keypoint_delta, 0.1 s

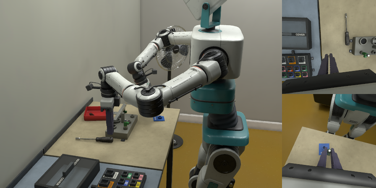R 80 750 1646, 44 89 -9, -13 -4 -99, 15. L -134 685 1289, 0 100 0, 10 0 99, 7. Base. Camera 1588, 0 37 93, 100 0 0

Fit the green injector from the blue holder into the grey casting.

R499499499499499485502501515 L500500500500500493501500507
